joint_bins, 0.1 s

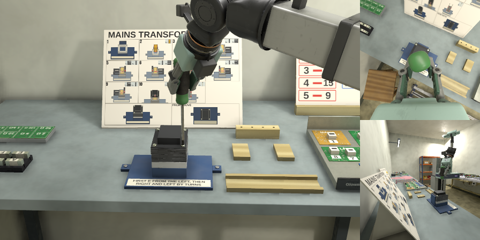R joints 37 101 82 82 -17 -66 27, 609 -489 236, 29 -55 -78, -88 -48 0, 32. Torso joints 608. Base. Camera 566 285 505, 6 -91 -41, -100 -6 -2

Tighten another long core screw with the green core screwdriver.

128 128 128 128 127 128 129 70 128 128 128 128
